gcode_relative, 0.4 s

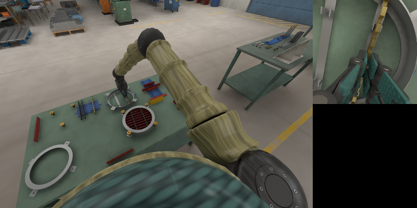R 921 -79 35, 0 0 -100, 9 -100 0, 6. Base. Camera 122 -33 776, 60 -27 -76, -41 -91 0

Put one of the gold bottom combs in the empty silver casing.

G91 G1 X0.1 Y-0.6 Z-8.4 A0.0 B0.0 C0.0 S0.0
